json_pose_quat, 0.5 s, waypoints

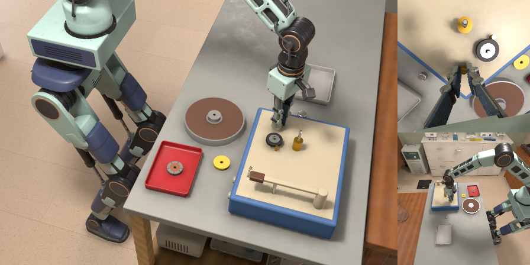R 624 -100 880, 0 -1 -100, -50 -87 0, 14. Base. Camera 667 -1010 1822, -19 64 -75, 95 30 1
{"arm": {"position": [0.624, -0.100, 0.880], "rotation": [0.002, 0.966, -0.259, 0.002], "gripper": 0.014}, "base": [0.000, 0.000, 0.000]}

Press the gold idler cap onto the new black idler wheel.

{"arm": {"position": [0.621, -0.137, 0.932], "gripper": 0.007}}
